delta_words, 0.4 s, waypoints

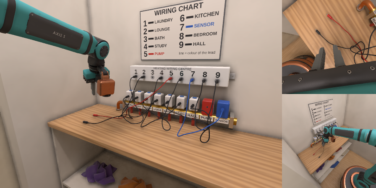R -226 173 747, -18 92 35, 81 -6 58, 22. Camera 366, -1 25 97, 100 2 0

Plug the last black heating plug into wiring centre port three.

R left 78 down 139 away 41 tipaway 1 ccw 31 tipleft 6
